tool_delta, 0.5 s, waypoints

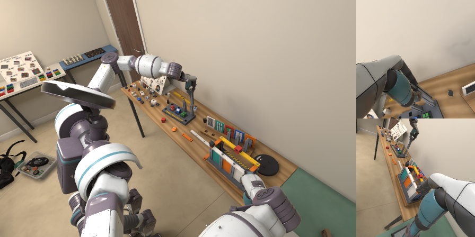R 183 722 295, 0 100 0, 13 0 99, 119, tips 21 -14 152, 30 130 154, 6 130 154. L 12 771 1093, 2 100 3, -64 4 -77, 5, tips 21 -39 153, 24 -73 155, 9 -56 78. Camera 1065, -7 68 73, 99 11 0

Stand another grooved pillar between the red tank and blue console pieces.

R500500500500500500500t500500500i500500500m500500500 L359469491500500502495t501488496i502512496m500500500
